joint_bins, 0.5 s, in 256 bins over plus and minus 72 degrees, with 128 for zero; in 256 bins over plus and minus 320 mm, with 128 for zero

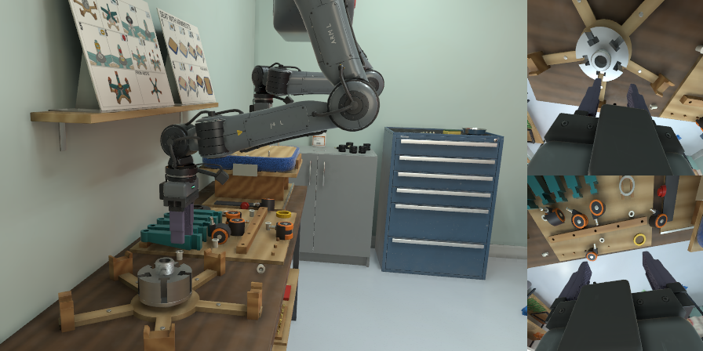R joints -43 16 -2 141 58 -102 -45, 170 -329 312, 0 0 -100, 0 -100 0, 94. L joints -28 1 1 110 -11 -81 10, 260 247 157, 0 0 -100, 0 -100 0, 49. Torso joints 661. Base. Camera -46 1135 474, 14 -97 -19, -99 -15 3

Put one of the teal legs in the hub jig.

128 128 128 128 128 128 128 255 128 128 128 128 128 128 128 132 128 145 68 128
